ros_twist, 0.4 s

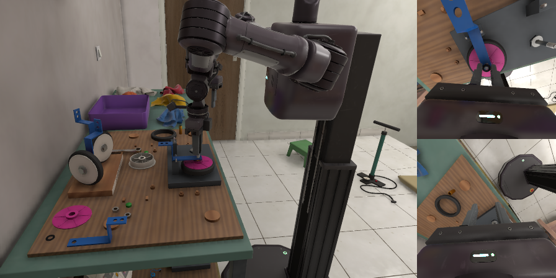R 335 -262 184, 0 0 -100, -89 45 0, 41. L 369 50 116, 0 0 -100, -29 -96 0, 19. Base. Camera 343 912 531, -1 -92 -40, -100 0 2

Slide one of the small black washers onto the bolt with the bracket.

right_twist: {linear: {x: 0.000, y: 0.000, z: 0.000}, angular: {x: 0.00, y: 0.00, z: 0.00}}
right_gripper: {position: 0.041}
left_twist: {linear: {x: -0.002, y: -0.001, z: -0.012}, angular: {x: 0.00, y: 0.00, z: 0.00}}
left_gripper: {position: 0.014}
cmd_vel: {linear: {x: 0.000, y: 0.000}, angular: {z: 0.000}}
